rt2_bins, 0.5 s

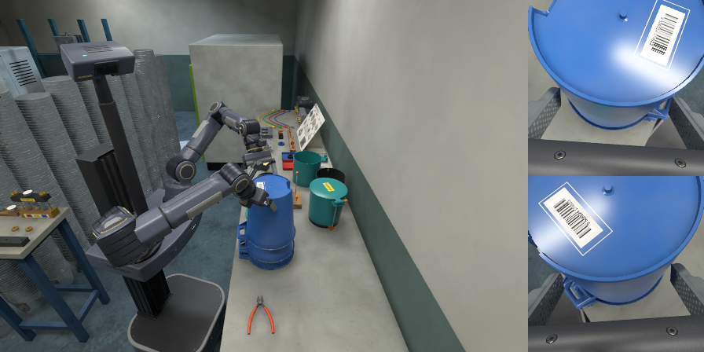R 513 16 332, 15 57 -81, 97 -25 1, 108. L 482 151 334, 38 -45 -81, -76 -65 0, 109. Base. Camera 740 -672 908, -25 81 -54, 96 29 0

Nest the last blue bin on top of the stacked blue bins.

0 128 128 102 128 128 128 14 128 128 102 128 128 128 12 128 128 128
